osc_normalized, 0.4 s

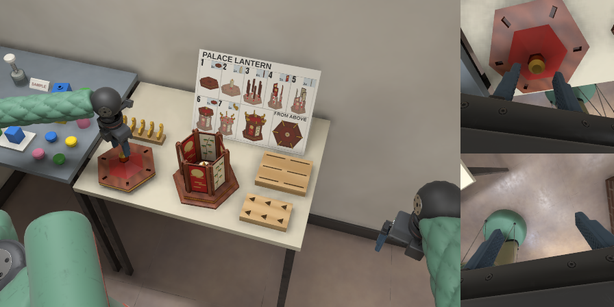R 510 -537 340, 0 0 -100, 0 -100 0, 110. L 580 356 114, -1 0 -100, -20 -98 0, 50. Base. Camera -48 -439 1236, 54 33 -78, 50 -87 -2

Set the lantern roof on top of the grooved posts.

[-0.002, -0.002, 0.000, 0.000, 0.000, 0.000, -1.00, 0.001, 0.003, -0.064, 0.000, 0.000, 0.000, 0.09, 0.000, 0.000, 0.000]
